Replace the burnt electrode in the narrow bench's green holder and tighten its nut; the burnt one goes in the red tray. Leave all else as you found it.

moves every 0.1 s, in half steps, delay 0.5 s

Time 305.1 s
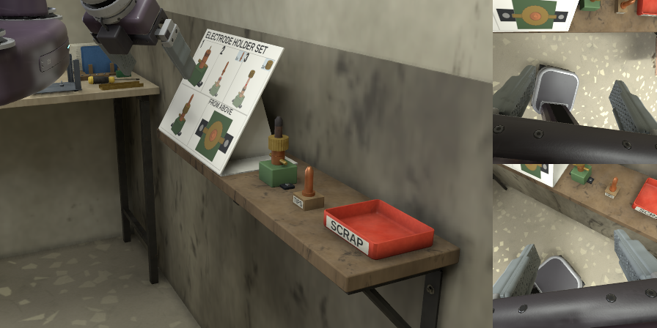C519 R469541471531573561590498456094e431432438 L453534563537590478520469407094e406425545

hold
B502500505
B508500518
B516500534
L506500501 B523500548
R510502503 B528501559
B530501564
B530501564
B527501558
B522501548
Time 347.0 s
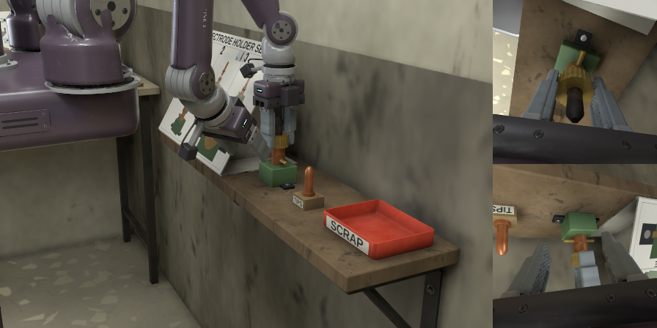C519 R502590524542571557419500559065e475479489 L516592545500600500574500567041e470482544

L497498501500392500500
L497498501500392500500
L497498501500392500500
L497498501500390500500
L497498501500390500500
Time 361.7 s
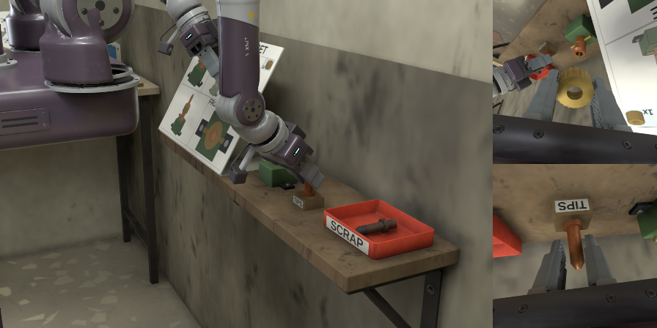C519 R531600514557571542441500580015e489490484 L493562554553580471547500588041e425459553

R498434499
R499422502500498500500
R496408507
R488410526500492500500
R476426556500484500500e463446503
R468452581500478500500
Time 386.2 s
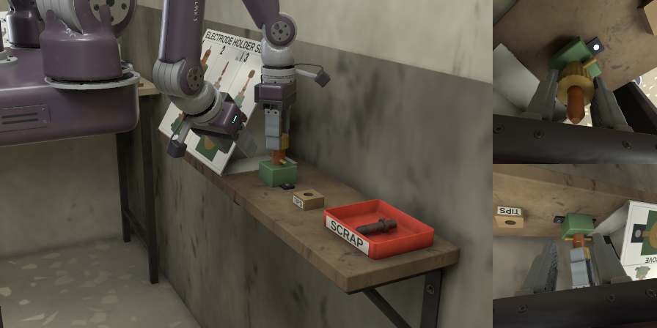C519 R497587519541571558418500558045e474476486 L515593545500600500456500410042e472480544

L496498495500608500500
L496498495500608500500
L496498495501608498500
L494498494501608498500
L493500496500608500500
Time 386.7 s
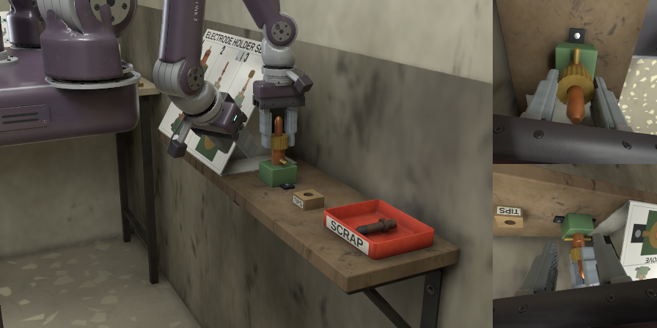C519 R498587519541571558418500558045e474476486 L516593545500600500401500488042e472480544

L493500496500610500500
L493500496500610500500
L493500496502610501500
L492500497502608501500
L492500497502608501500
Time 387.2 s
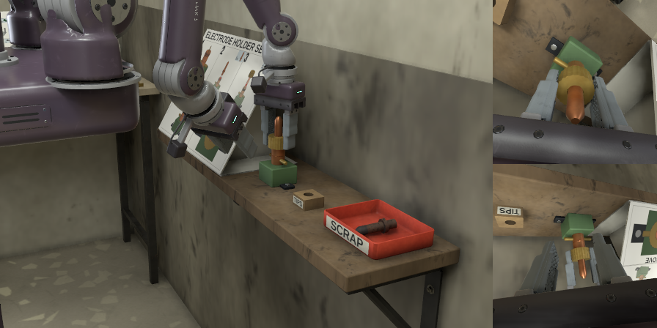C519 R498587519541571558418500558045e474476486 L516593545500600500440500580042e472480544

L494500498502608501500
L494500498502608501500
L493498500502584501500
L494498501502540501500
hold
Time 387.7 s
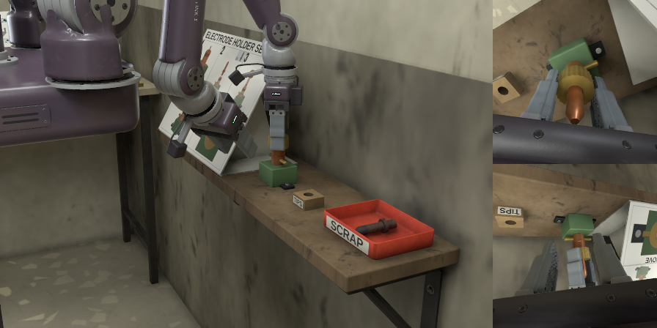C519 R498587519541571558418500558045e474476486 L516593544500600499539500592042e472480544

hold
L494498501500500500510
hold
hold
hold
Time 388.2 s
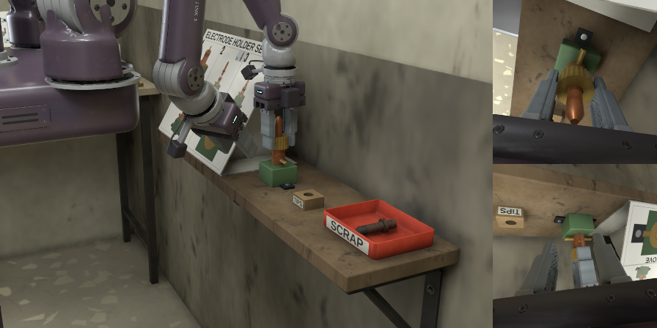C519 R498587519541571558418500558045e474476486 L516593544500600499584500555042e472481544

L498500499503492499500
L498500499500454500500
L497498501500412500500
L497498501500394500500
L498498499500392500500
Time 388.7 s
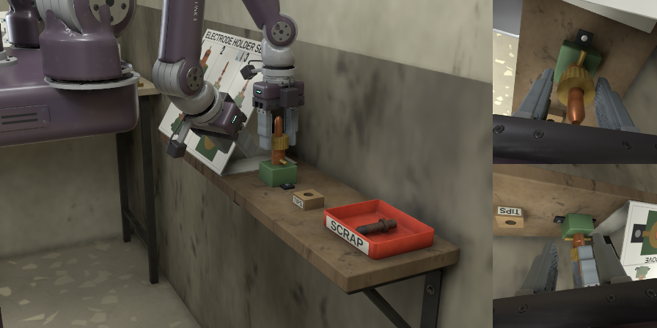C519 R497587519541571558418500558045e474476486 L516593544500600499584500555052e472481544

L497498501500390500500
L497498501500390500500
L497498501500392500500
L498498499498392499500
L498498499499392497500
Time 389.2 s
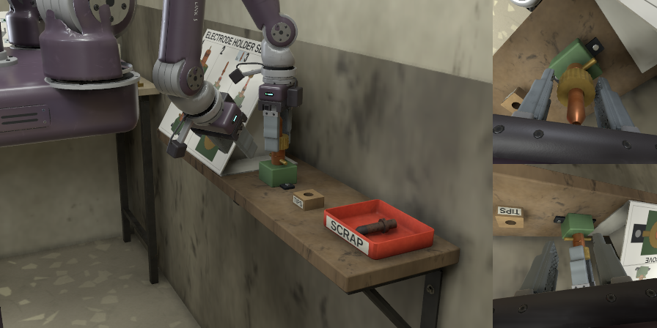C519 R497587519541571558418500558045e474476486 L516593544500600500523500597052e472481544

L497498501500392500500
L497498501500392500500
L497498501500392500500
L498498499500390500500
L498498499500390500500
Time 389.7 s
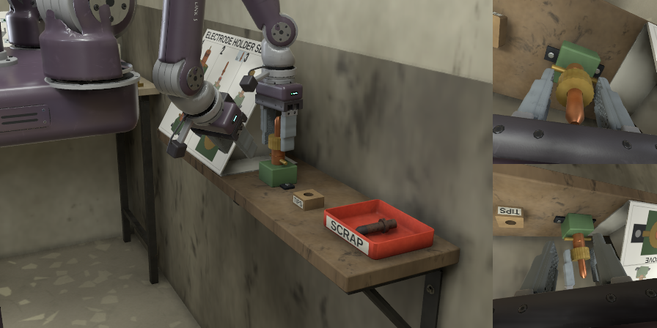C519 R498587519541571558418500558045e474476486 L516593544500600500427500568052e472481544

L497500501500392500500
L497498501501394498500
L497498501501392498500
L497498501498398499500
L498498499498438499500
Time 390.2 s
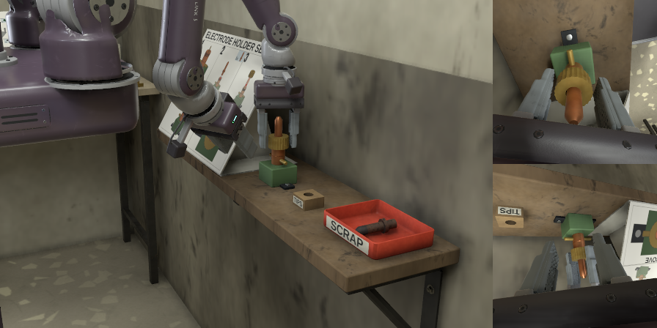C519 R498587519541571558418500558045e474476486 L516593544499600500404499470052e472481544

L498498499500478500500
hold
hold
L497498501500502500460
L497498501500502500460
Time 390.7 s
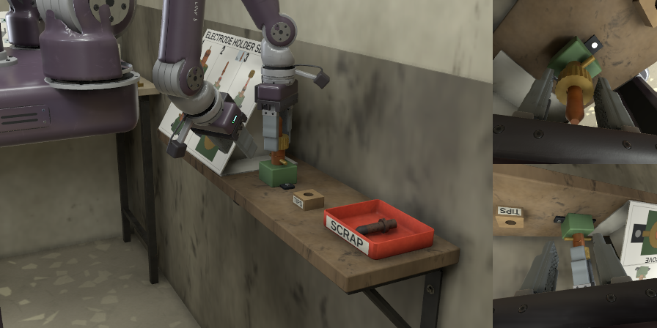C519 R498587519541571558418500558045e474476486 L515593545500600499462500407052e472481544

L498498499500500500460
L497498498500500500490
L497498498500508500490
L497498498500546500490
L497498498500588500500
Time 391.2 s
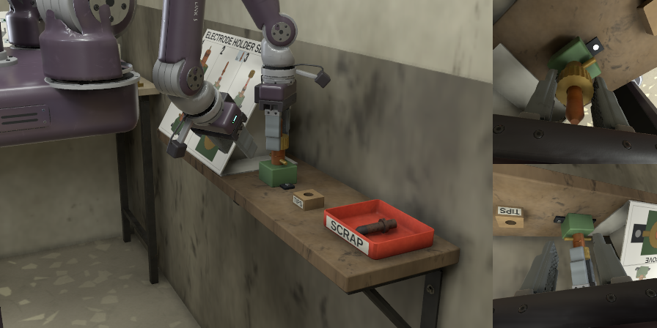C519 R498587519541571558418500558045e474476486 L515593545500600500464500407041e472481544

L497498498500606500500
L498498496500610500500
L498498496500610500500
L496498495500610500500
L496498495500610500500
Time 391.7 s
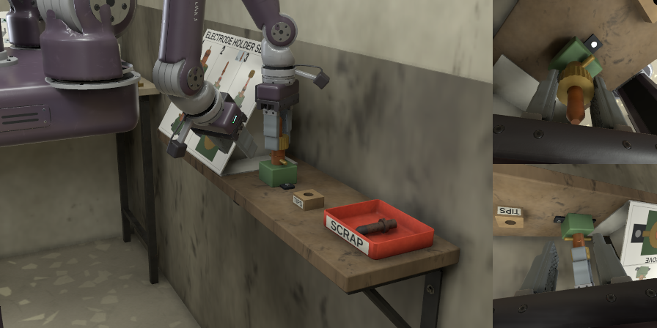C519 R498587519541571558418500558045e474476486 L516593545500600500434500425041e472481544

L496498495500610500500
L496498495500612500500
L494498494500612500500
L494498494500610500500
L493498496500610500500
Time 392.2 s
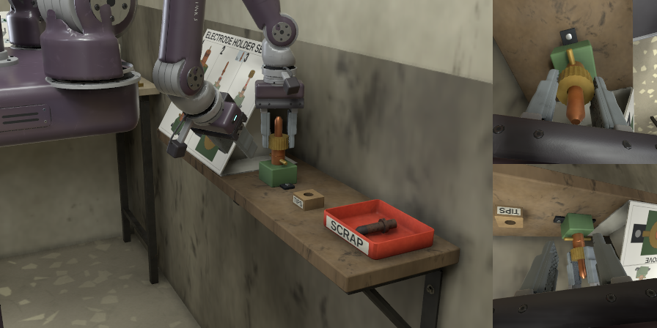C519 R498587519541571558418500558045e474476486 L516593545500600500402500518041e472481544

L493498496500610500500
L493498496500610500500
L493498496502610501500
L493498496502610501500
L495498497502610501500
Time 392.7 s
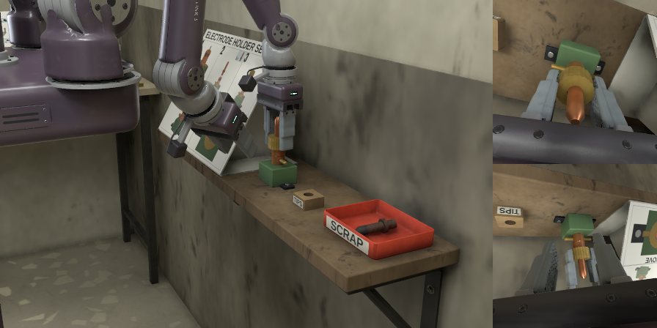C519 R498587519541571558418500558045e474476486 L516593545500600500467500594041e472481544

L495498497502602501500
L494498498502564501500
hold
hold
L496498500500502500500
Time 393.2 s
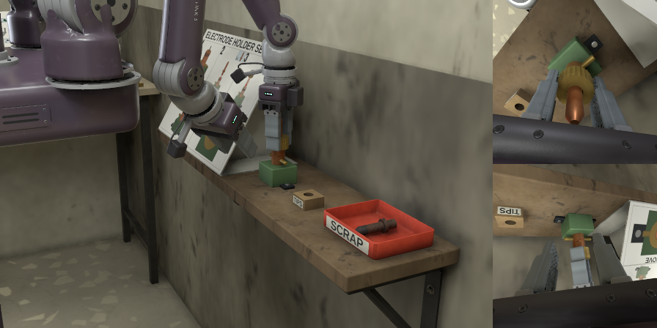C519 R498587519541571558418500558045e474476486 L516593544500600499565500576041e472481544

hold
hold
L496498500500500500511
hold
L497498498
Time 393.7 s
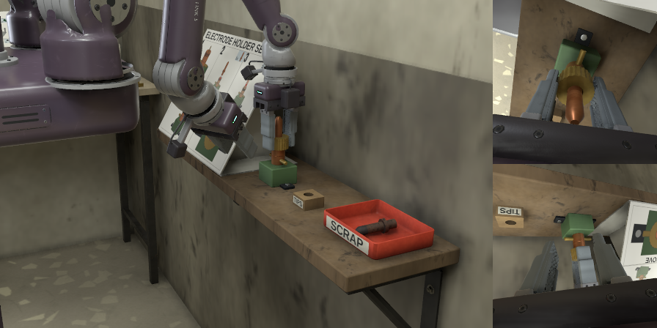C519 R498587519541571558418500558045e474476486 L516593544500600500584500555041e472481544

hold
L497500501500492500500
L497500501500454500500
L497498501500412500500
L497498501500396500500
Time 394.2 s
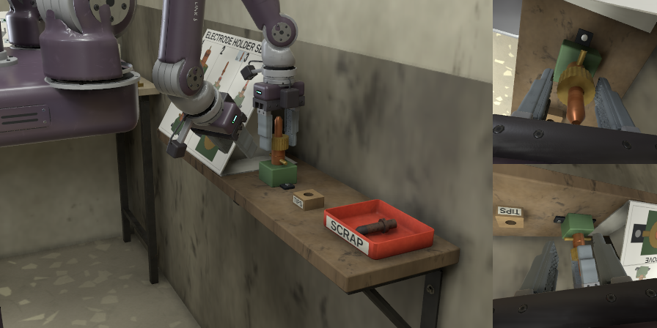C519 R497587519541571558418500558045e474476486 L516593544500600500584500555052e472481544

L497498501500392500500
L498498499500392500500
L498498499500390500500
L497498501500390500500
L499498502500390500500
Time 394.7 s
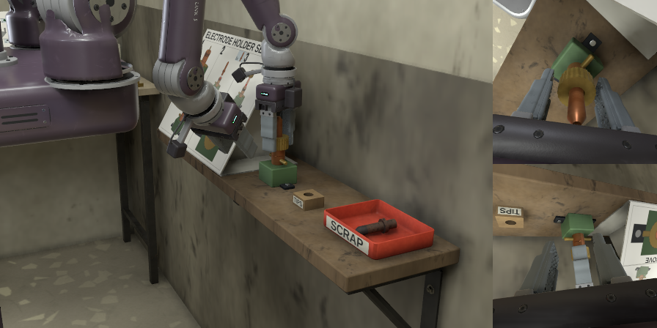C519 R498587519541571558418500558045e474476486 L515593544500600500542500591052e472481544

L499498502500392500500
L497498501500392500500
L497498501501392498500
L498498499501392498500
L498498499498392499500
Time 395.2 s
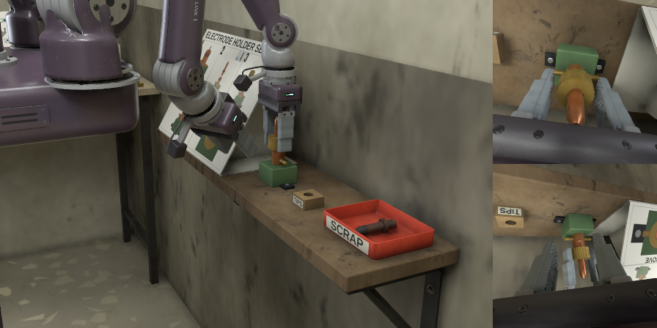C519 R498587519541571558418500558045e474476486 L516593544500600500442500582052e472481544

L497498501498392499500
L497498501500392500500
L497498501500392500500
L498498499501392498500
L498498499501398498500
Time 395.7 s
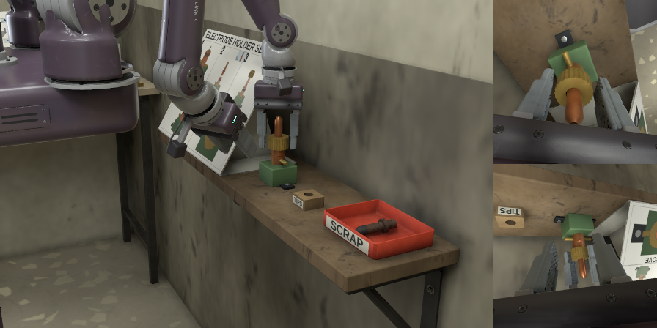C519 R498587519541571558418500558045e474476486 L516593544500600500400500491052e472481544

L497498501500438500500
L497498501500480500500
hold
hold
L498498499500502500460
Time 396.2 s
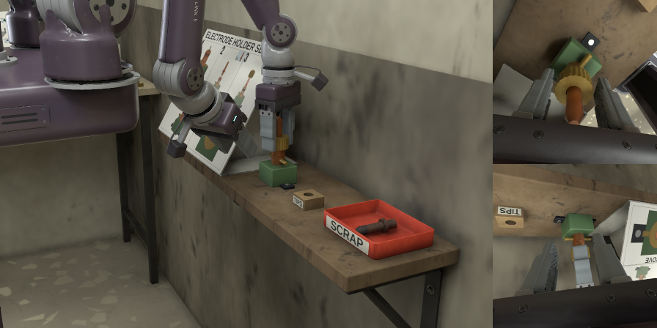C519 R498587519541571558418500558045e474476486 L515593544500600500456500410052e472481544

L498498499500500500460
L497498501500500500460
L497498498500500500490
L497498498500508500490
L497498498500546500490
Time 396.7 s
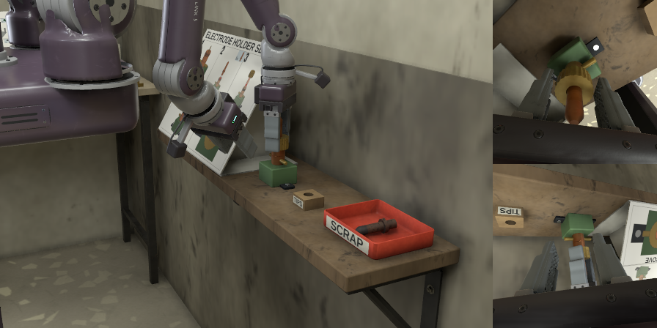C519 R498587519541571558418500558045e474476486 L515593544500600500464500407044e472481544

L497498498500588500500
L497498498500606500500
L497498498500610500500
L497498498500610500500
L497498498500610500500
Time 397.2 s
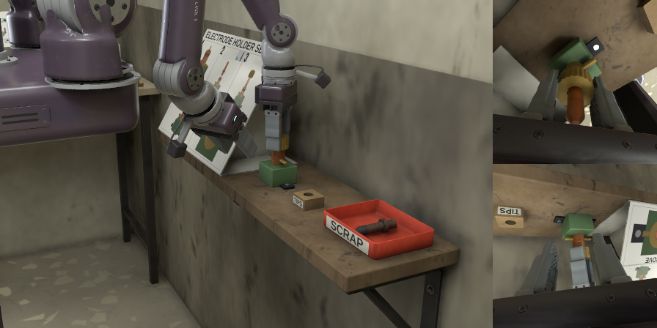C519 R498587519541571558418500558045e474476486 L516593545500600500450500413041e472481544

L495498497500610500500
L495498497500610500500
L495498497500610500500
L495498497500610500500
L495498497500610500500
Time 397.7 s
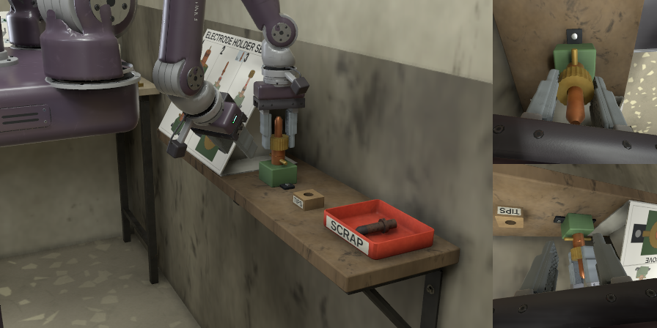C519 R498587519541571558418500558045e474476486 L516593545500600500400500498041e472481544

L497498498502612501500
L497498498502610501500
L497498498500610500500
L497498498500610500500
L497498498502610501500
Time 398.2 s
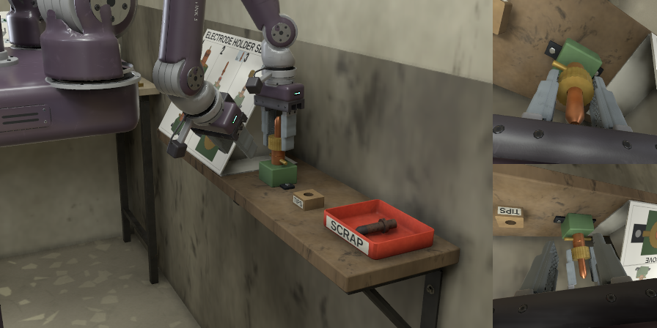C519 R498587519541571558418500558045e474476486 L516593545500600500448500585041e471481544

L497498498502610501500
L497498498502602501500
L497498498500564500500
hold
hold
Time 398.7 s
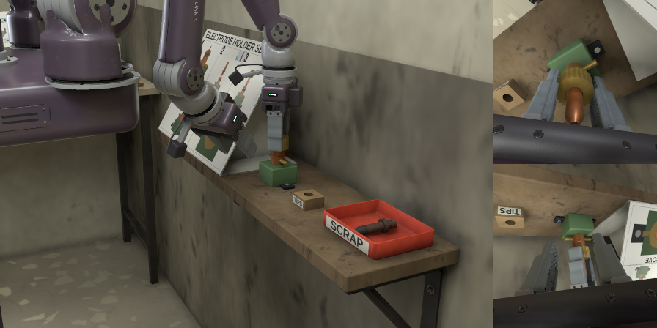C519 R498587519541571558418500558045e474476486 L516593545500600500548500588040e472481544

hold
L497498498500500500512
hold
hold
hold
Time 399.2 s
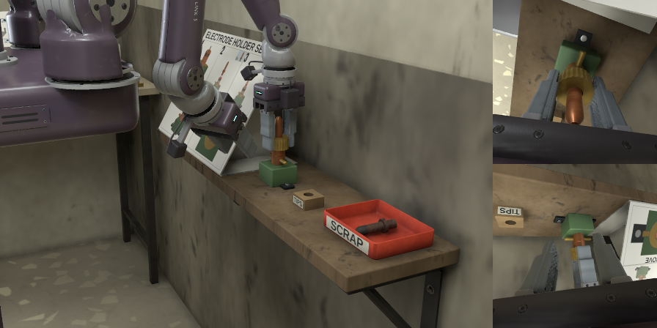C519 R498587519541571558418500558045e474476486 L516593545500600500584500555040e472482544

L497500501500476500500
L497500501500432500500
L497498501500402500500
L498498499500392500500
L498498499500390500500
L497498501500392500500
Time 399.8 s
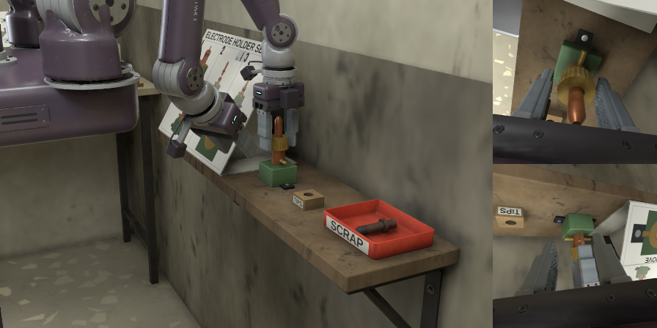C519 R497587519541571558418500558045e474476486 L516593544500600500582500557052e472482544

L497498501500390500500
L497498501500392500500
L497498501500392500500
L498498499501390498500
L498498499501390498500
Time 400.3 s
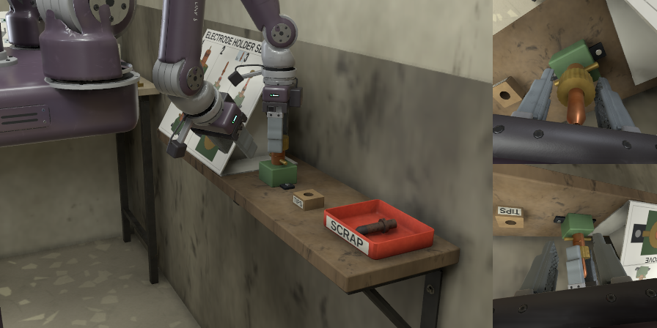C519 R497587519541571558418500558045e474476486 L516593544500600500502500600052e472482544

L497498501498392499500
L499498502498392499500
L497498501500392500500
L498498499500392500500
L498498499501392498500
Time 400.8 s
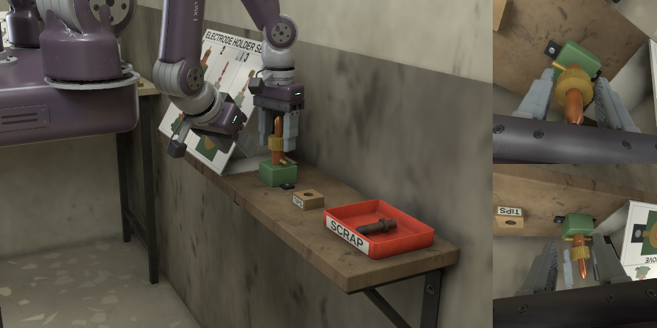C519 R498587519541571558418500558045e474476486 L515593544500600501414499551052e472482544

L497498501501392498500
L497498501500392500500
L497498501500416500500
L498498499500462500500
hold
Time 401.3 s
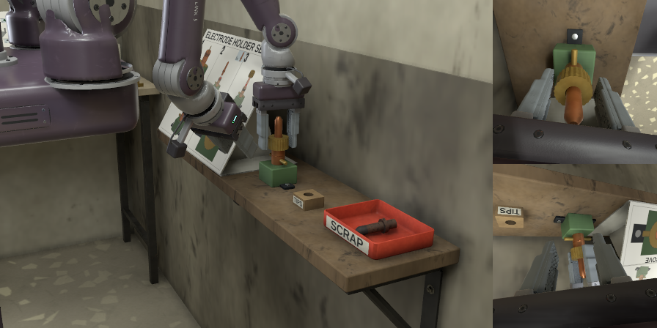C519 R498587519541571558418500558045e474476486 L515593545500600500412500452052e471482544

L498498499501500498500
hold
hold
L497498501500500500460
L497500501500500500460
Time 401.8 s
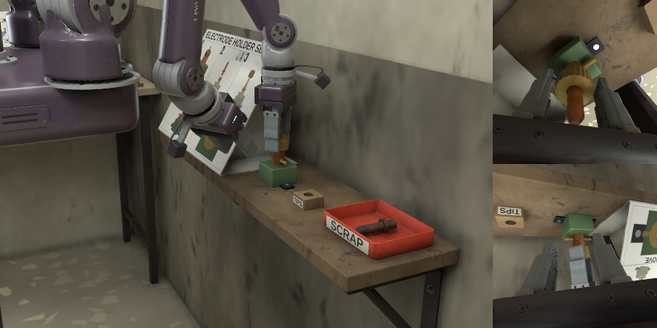C519 R498587519541571558418500558045e474476486 L515593545499600500464500407052e471482544

L498500499499500502460
hold
L497500498500526500500
L497500498498570499500
L497500498500598500500
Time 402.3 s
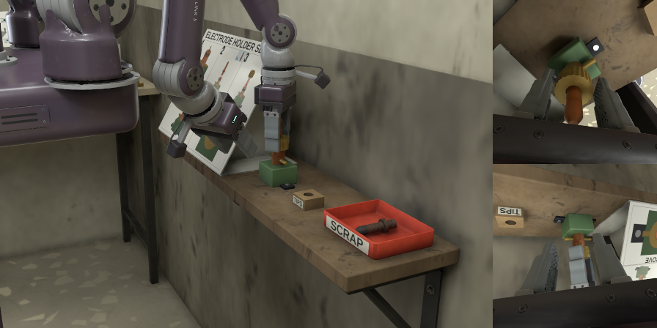C519 R498587519541571558418500558045e474476486 L515593545500600500464500407041e471481544

L497500498500608500500
L497500498500610500500
L496500495500608500500
L496500495500610500500
L495500497500610500500
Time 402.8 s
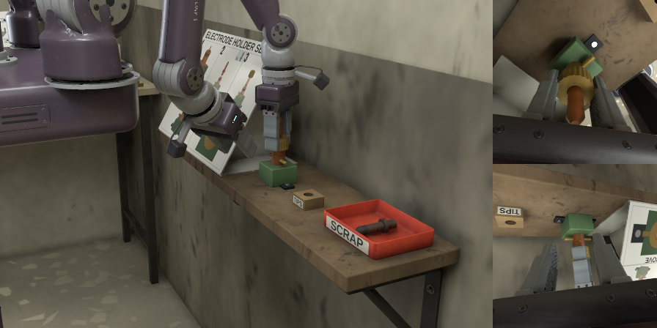C519 R498587519541571558418500558045e474476486 L516593545500600500434500425040e471482544

L493500496500610500500
L493500496500610500500
L493500496500608500500
L493500496502608501500
L493500496502608501500
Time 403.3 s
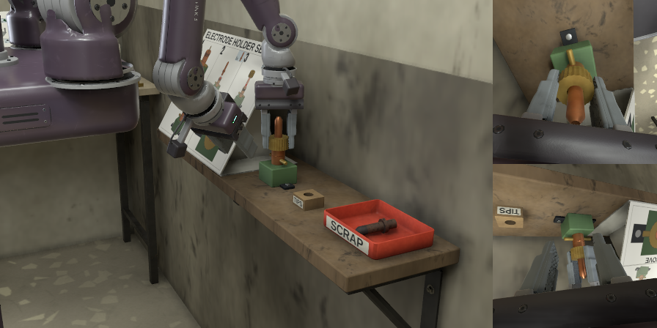C519 R498587519541571558418500558045e474476486 L516593545500600500402500519040e471482544

L492500497502610501500
L492500497502610501500
L492500497502612501500
L497498498500614500500
L499498497502612501500
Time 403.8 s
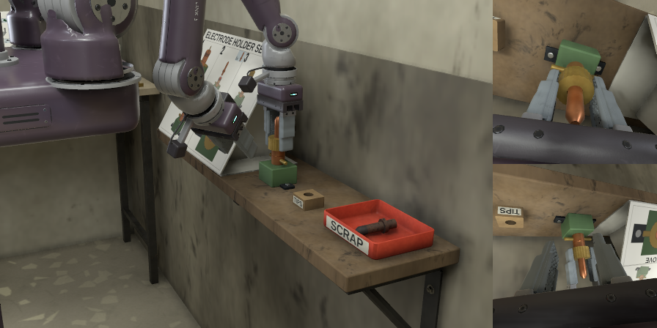C519 R498587519541571558418500558045e474476486 L516593545500600500467500594040e471482544

L499498494500586500500
L499498494500544500500
hold
L495498497
hold
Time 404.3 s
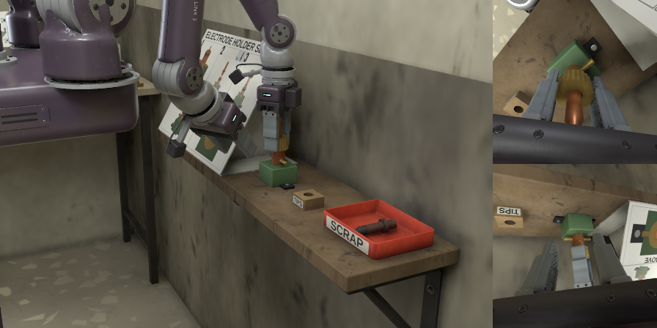C519 R497587519541571558418500558045e474476486 L515593545500600500564500577041e471482544

L495498497500502500515
hold
hold
hold
L500488500
